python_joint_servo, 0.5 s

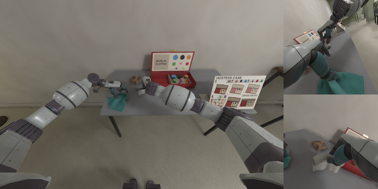R joints 59 33 -70 101 3 -61 77, 766 -21 134, 37 13 -92, 93 0 37, 0, tips 21 46 155, 25 67 156, 9 56 78. L joints 51 45 -48 84 107 -58 -57, 687 176 116, -3 -34 -94, -33 89 -32, 53, tips 22 -8 153, 22 -108 155, 9 -54 93. Torso joints 554. Base. Head 0 48. Camera 127 0 732, 67 0 -74, 0 -100 0
right.servo_j([1.038, 0.579, -1.227, 1.768, 0.058, -1.073, 1.339])
right.gripper.move(0.000)
right.move_thumb(0.021, 0.046, 0.155)
right.move_index(0.025, 0.067, 0.156)
right.move_middle(0.009, 0.056, 0.078)
left.servo_j([0.885, 0.787, -0.830, 1.469, 1.864, -1.013, -0.991])
left.gripper.move(0.053)
left.move_thumb(0.022, -0.008, 0.153)
left.move_index(0.022, -0.108, 0.155)
left.move_middle(0.009, -0.054, 0.093)
torso.move(0.554)
base.move(0.000, 0.000, 0.000)
head.move(0.000, 0.837)

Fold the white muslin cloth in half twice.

right.servo_j([1.026, 0.575, -1.223, 1.754, 0.023, -1.046, 1.355])
right.move_thumb(0.022, 0.064, 0.149)
right.move_index(0.027, 0.052, 0.151)
left.move_thumb(0.022, -0.007, 0.154)
left.move_index(0.022, -0.107, 0.155)
head.move(0.002, 0.836)
